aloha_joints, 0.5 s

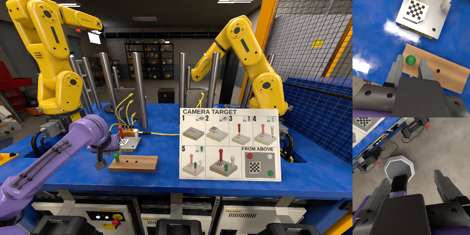R joints 170 30 35 77 21 -140 77, 430 -270 1196, 0 0 -100, 1 -100 0, 94. L joints 149 105 66 132 -50 -142 112, 382 458 987, 41 29 -87, 57 -82 0, 34. Torso joints 606. Base. Camera 134 39 1354, 82 38 -44, 42 -91 0
[2.604, 1.827, 1.155, 2.310, -0.869, -2.479, 1.948, 0.37, 2.963, 0.531, 0.616, 1.347, 0.373, -2.444, 1.340, 1.00, 0.606, 0.000, 0.000, 0.000]

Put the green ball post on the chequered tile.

[2.611, 1.894, 1.050, 2.328, -1.057, -2.357, 1.834, 0.37, 2.963, 0.531, 0.616, 1.348, 0.373, -2.444, 1.340, 1.00, 0.607, 0.000, 0.000, 0.000]
